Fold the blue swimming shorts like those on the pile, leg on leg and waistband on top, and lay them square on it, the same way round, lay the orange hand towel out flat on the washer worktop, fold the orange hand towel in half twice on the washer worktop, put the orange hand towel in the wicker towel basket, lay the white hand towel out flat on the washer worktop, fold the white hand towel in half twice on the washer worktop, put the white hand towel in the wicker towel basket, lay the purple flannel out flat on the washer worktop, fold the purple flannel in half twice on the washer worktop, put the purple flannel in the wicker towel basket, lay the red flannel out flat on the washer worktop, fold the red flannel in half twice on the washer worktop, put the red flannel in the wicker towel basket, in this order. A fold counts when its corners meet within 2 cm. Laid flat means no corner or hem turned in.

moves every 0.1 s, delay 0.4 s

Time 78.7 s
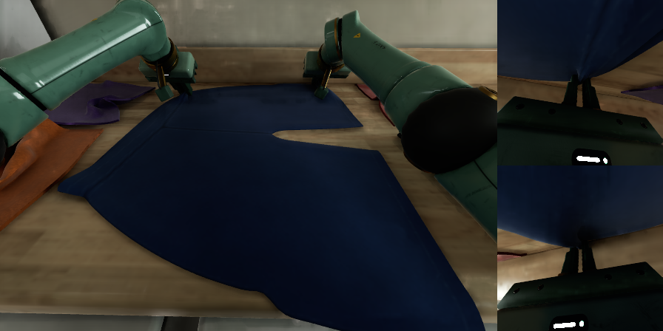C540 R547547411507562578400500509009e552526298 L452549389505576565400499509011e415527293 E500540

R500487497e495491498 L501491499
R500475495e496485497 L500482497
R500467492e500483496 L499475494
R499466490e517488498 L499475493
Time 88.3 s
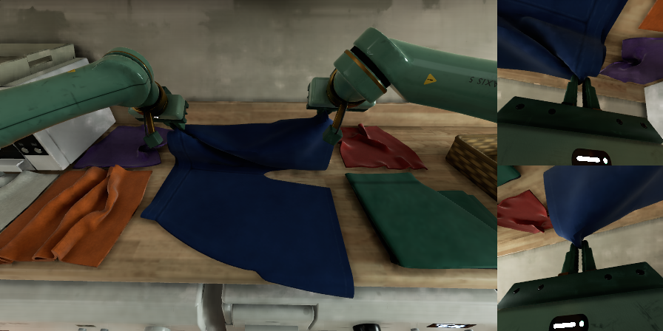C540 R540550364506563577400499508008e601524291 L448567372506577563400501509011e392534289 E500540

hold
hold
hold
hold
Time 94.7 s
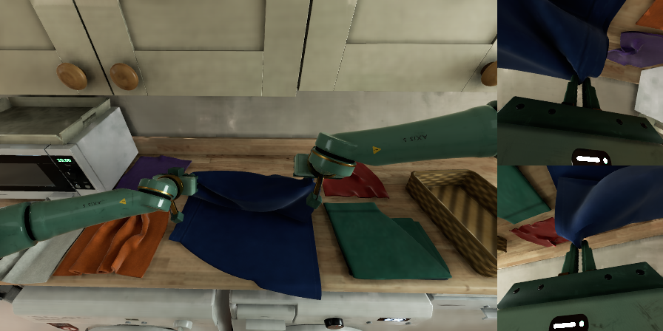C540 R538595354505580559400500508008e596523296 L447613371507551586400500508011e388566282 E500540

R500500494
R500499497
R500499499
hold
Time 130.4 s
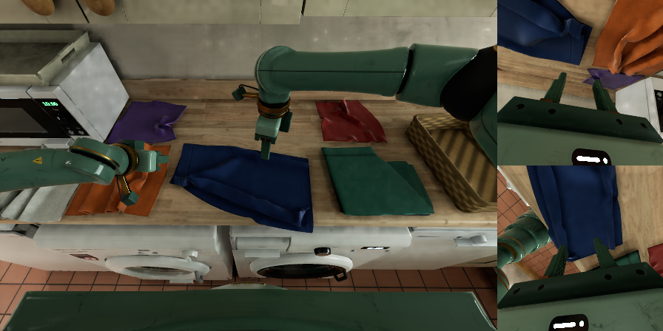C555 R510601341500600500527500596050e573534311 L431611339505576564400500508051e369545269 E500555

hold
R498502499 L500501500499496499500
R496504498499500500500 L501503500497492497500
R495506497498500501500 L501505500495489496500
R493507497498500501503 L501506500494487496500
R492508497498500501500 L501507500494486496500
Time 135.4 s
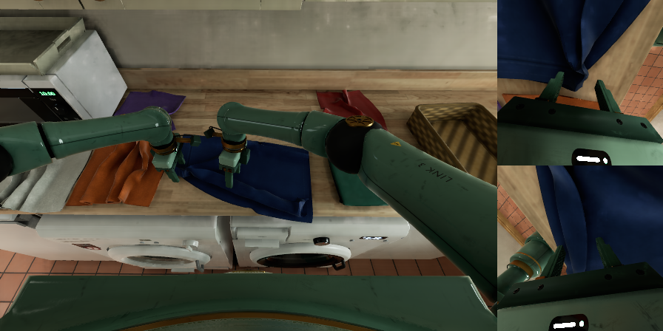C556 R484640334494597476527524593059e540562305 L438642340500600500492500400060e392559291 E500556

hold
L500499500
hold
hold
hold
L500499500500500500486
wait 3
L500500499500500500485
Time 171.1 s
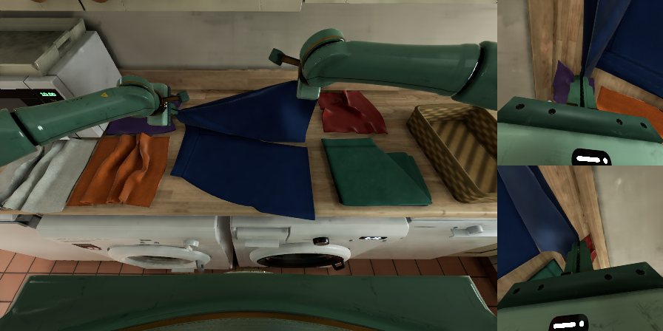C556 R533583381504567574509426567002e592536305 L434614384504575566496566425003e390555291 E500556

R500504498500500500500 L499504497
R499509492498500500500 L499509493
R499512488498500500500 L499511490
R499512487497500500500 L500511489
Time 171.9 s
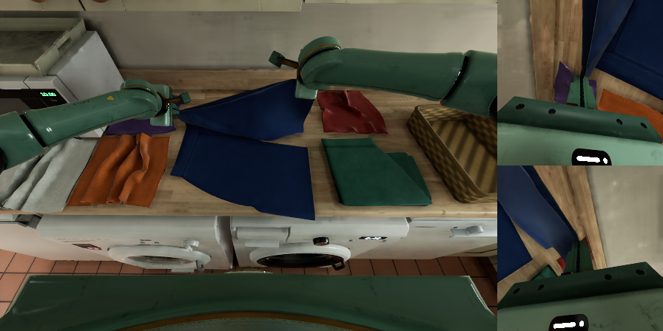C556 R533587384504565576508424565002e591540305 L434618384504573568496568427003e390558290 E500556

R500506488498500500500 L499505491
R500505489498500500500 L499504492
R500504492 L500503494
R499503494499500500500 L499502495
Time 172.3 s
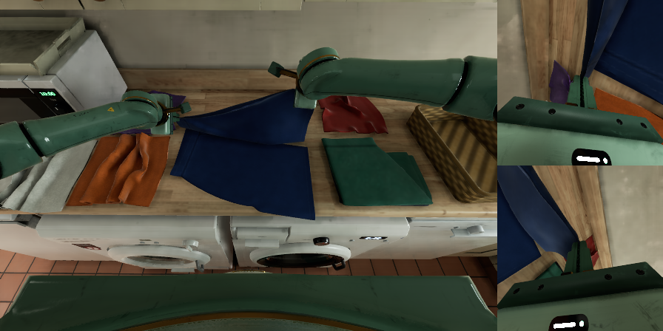C556 R532591378504568573508427568002e592540304 L434621380504573568496568427003e388560288 E500556

R499501497499500500500
hold
R500499499
hold
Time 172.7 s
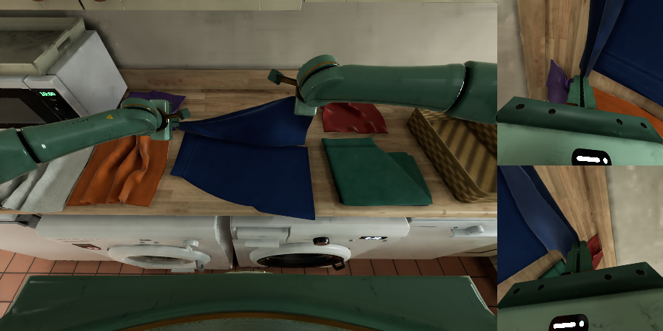C556 R532593374504570571508429570002e593540304 L434623377504573568496568427003e387561286 E500556

hold
hold
hold
hold
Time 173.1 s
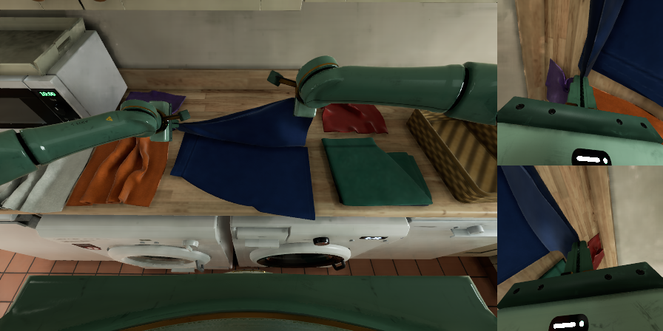C556 R532593374504571571508429570002e593540304 L433623376504573568496568427003e387561286 E500556

hold
hold
hold
hold
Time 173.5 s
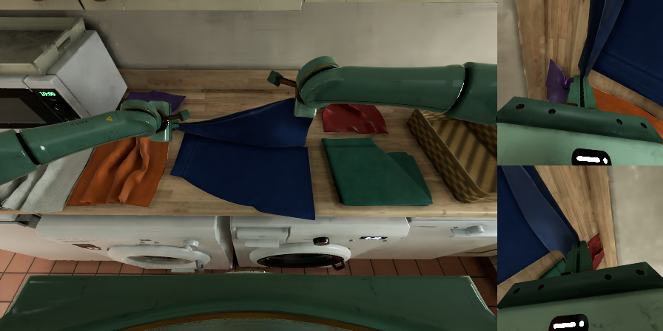C556 R532593374504571570508430570002e593540304 L433623376504573568496568427003e387561286 E500556

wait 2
R500503494 L500501496
R500507487499500500500 L499503493
R500510481 L499505490
R500512478498500500500 L499506488
R500514477 L499507487
R500515477499501500500 L499507487
R500515478 L499506488
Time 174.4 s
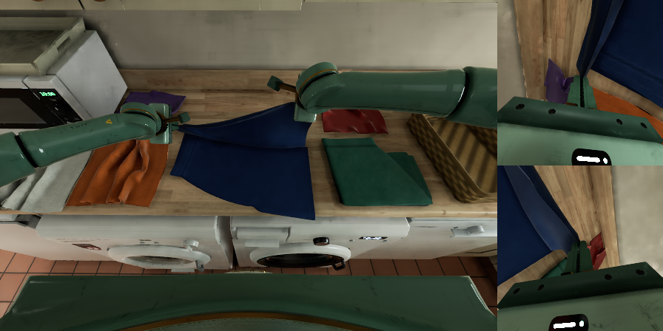C556 R532596369503571570508430571002e594542303 L433624374504573568496568427003e386561284 E500556

R500515478 L499507488
R500515478e504506497 L499507488
R500516478 L499507489e496501496
R500516478 L499507489
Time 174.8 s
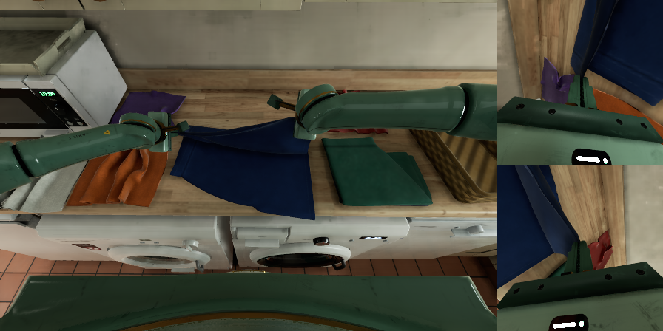C556 R532602361504573569509431572002e596544302 L433627369504573568496568427003e384563282 E500556

R499516478 L500506489
R499516478 L500507489
R499515478 L499506490
R499516478 L498506490
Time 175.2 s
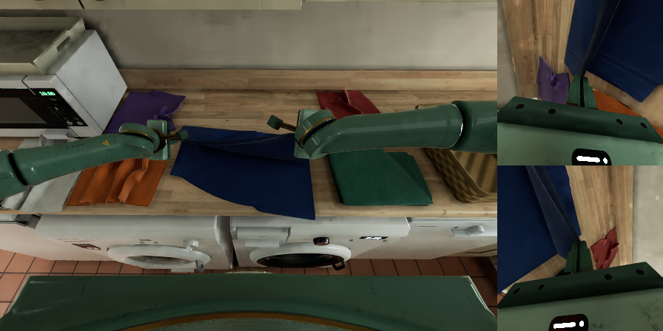C556 R532609350504573569509431572002e598549300 L433630364504573568496568427003e382564279 E500556

R499517478 L499506490
R499516479 L500506490
R498516479 L500506490
R498517479 L499506490
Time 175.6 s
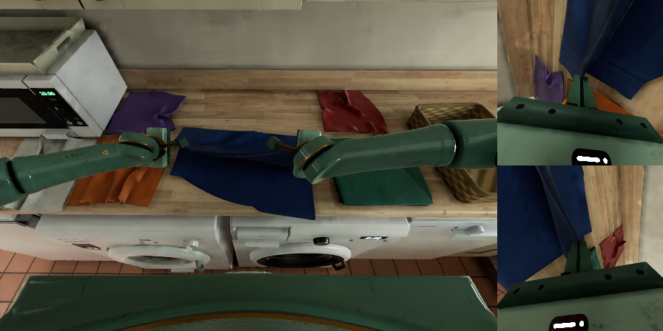C556 R532616341504573568509431572002e598555298 L432633359504573568496568427003e381565277 E500556

R498517479500499500500e497512496 L499506491
R498517479e497511496 L499506491
R498517479 L499505491
R498518479 L499506492
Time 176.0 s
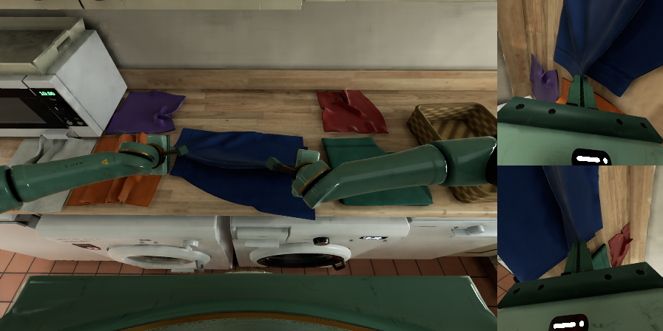C556 R531623332504573569509431572002e597561296 L432636355504573568496568427003e380566274 E500556

R498518480 L499506492
R498518480 L500505492
R497518481 L500505492
R497516483 L500505493
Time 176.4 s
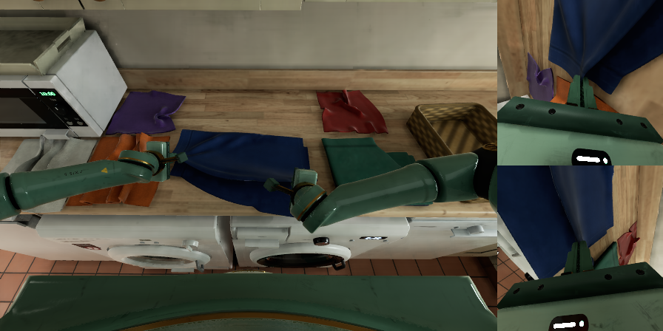C556 R531631323503573568509432572002e596567293 L432639352504573568496568427003e379568272 E500556

R498513486e495509497 L499503495
R499510489 L500502496
R499507492 L500502497
R499504495
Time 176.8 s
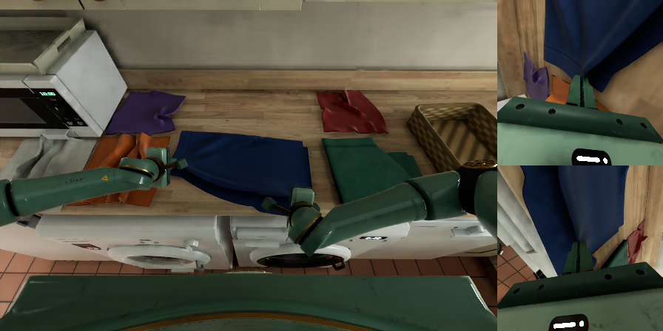C556 R530638317503573568509432572002e594573291 L432641349504573568496568427003e379569271 E500556

hold
hold
hold
hold
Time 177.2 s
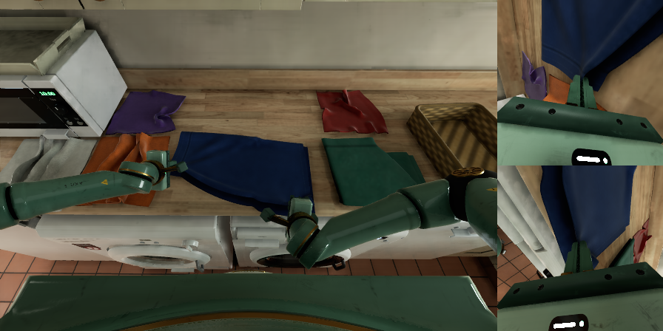C556 R529642312503573568509432572002e592577289 L432642347504573568496568427003e379569270 E500556

hold
R501500498 L500500499
R502502496 L501501498
R503503493 L502502496
R503504492 L502502496
R503503492 L502502496
R503503493 L502502497
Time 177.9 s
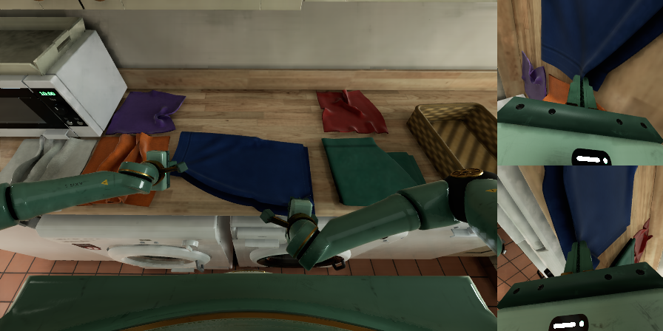C556 R529643312503573568509432572002e593577289 L432643347504573568496568427003e379570270 E500556

R502502495 L501501498
R501502496500500500520 L500501498500500500519
hold
hold
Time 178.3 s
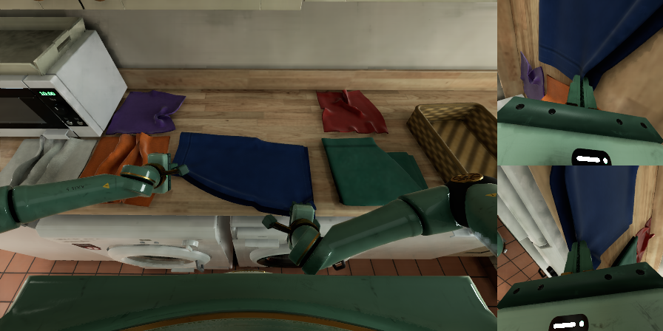C556 R531644309503573568509432572002e593578287 L433644345504573568496568427003e379570269 E500556

R500499500
R500499500 L501499499
R500497497 L501497497
R500494494 L500494494
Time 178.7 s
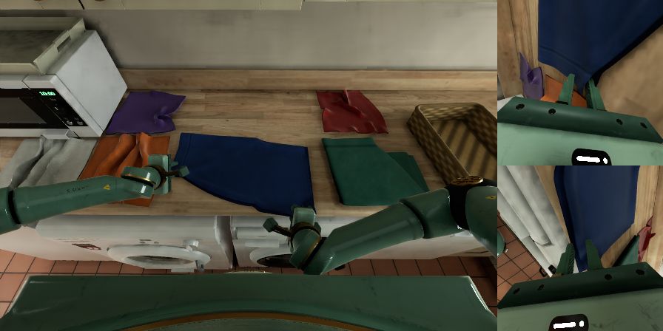C556 R531645308503573568509432572022e594579287 L433644345504573568496568427022e379571269 E500556

R500491491 L499491491
R500488490499500500500 L498488490500500501503
R503486489496500500500e506496499 L496486489498500501500
R507484489493500500505e511490501 L493484489495500500504
R512481489490500500500e517483501 L490481488491500500500
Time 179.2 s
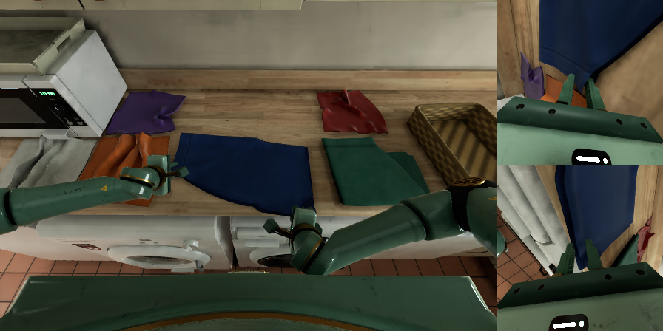C556 R531642306503573568509432572022e594579285 L433642343504573568496568427022e378570268 E500556

R515478489487500501503e521477500 L488478487489500501503
R517478490486501501500e523473500 L488478490489500501500
R518479492486501501503 L489479494489500501503
R519481497485500501500 L490480497489500501500
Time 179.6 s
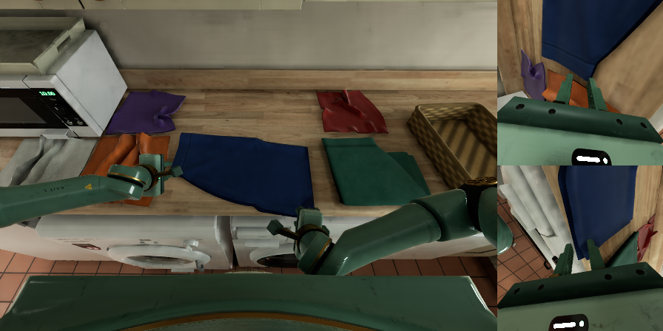C556 R534635301503579561509439579027e599575285 L431635338504578562496563422028e373564266 E500556

R520482501485500500503 L491481499489500501503
R522482507486501500500 L491482500489500501500
R523483511486501501500 L491484500489500501500
R522486514487500501500 L492487500491500501500
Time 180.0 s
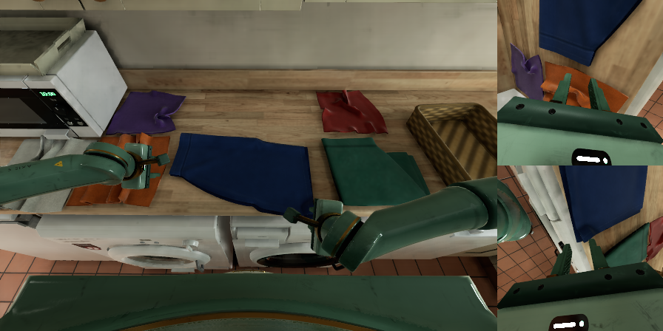C556 R541627297502590543510457590034e610563285 L426626335503587549495549413034e370555266 E500556

R519489514489500501504 L494489500493500500504
R515492512492500501500 L496492500494500500500
R510495509494501501500 L497494500496500500500
R505497505 L499497500498500500500
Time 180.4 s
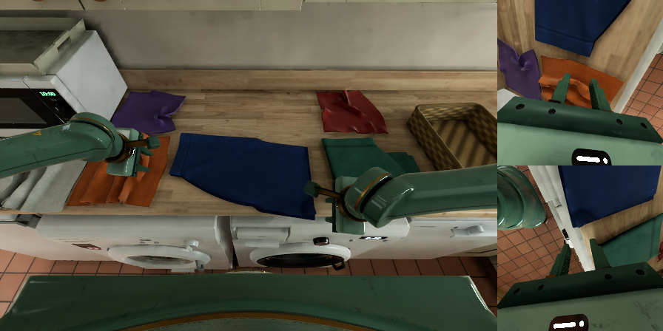C556 R550620301501597524510476597037e619550280 L422619335502593536495536407037e369550268 E500556

hold
hold
hold
R499502501499500500497 L501500503499496500500
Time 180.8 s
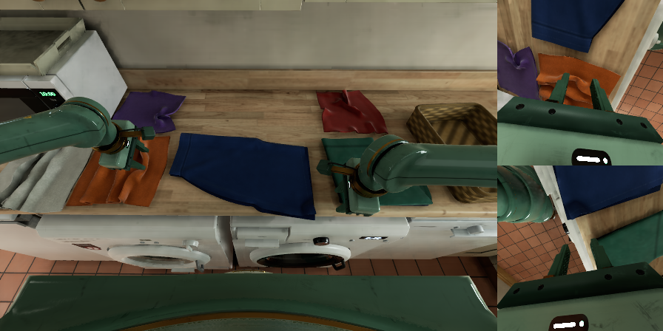C556 R555617305500599515511485598041e621546278 L421617334502595530495530405041e369549268 E500556

R497505502499500500491 L503501506498492499500
R495508503498500500500 L504501510497488497500
R493509503497499500495 L506501511496485497500
R493509503497500500500 L506501512496484497500
R493509503498500500495 L506501512496484497500
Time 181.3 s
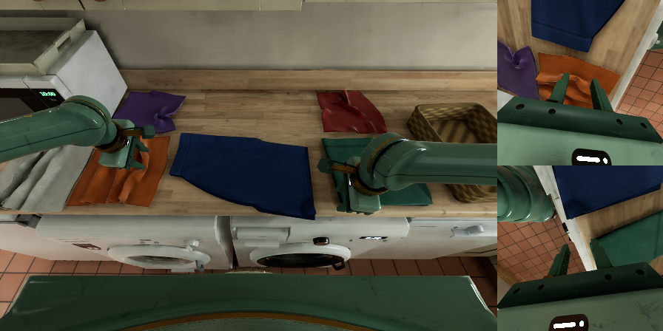C556 R555618306500599514511486598031e621546279 L421617336501596529499529404041e370549271 E500556

R494509503498500500500 L506500511496484497500
R494508503497500501495 L506501511496484497500e511498515
R494508503497500501500 L506501511497484497500
R494508503497500500495 L506501511497484497500
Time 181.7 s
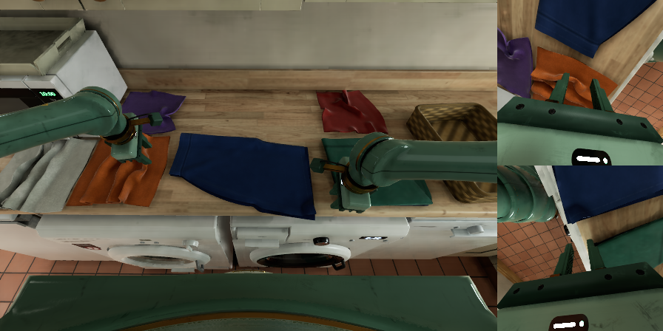C556 R552622307501599510511490599021e617548283 L423618340500597524521523405041e375550277 E500556

R495508502498500500500 L506501510496484497500
R495508502498500500497 L506501510496484497500
R495508502497500500500 L506501510496484497500
R495508502497500501500 L505501511497484497500
